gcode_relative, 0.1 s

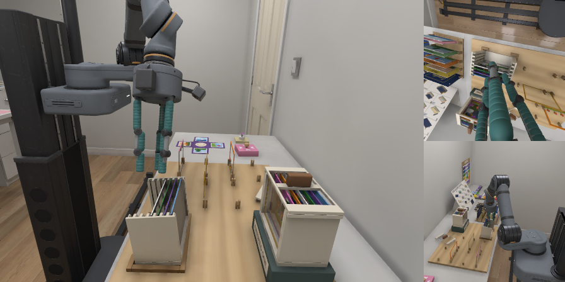R 368 -396 188, -2 -34 -94, -77 60 -20, 38. Base. Camera 472 -834 398, 3 94 -33, 100 -2 4

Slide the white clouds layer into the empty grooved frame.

G91 G1 X-2.4 Y4.4 Z-2.3 A2.1 B-3.9 C-4.3 S38.2
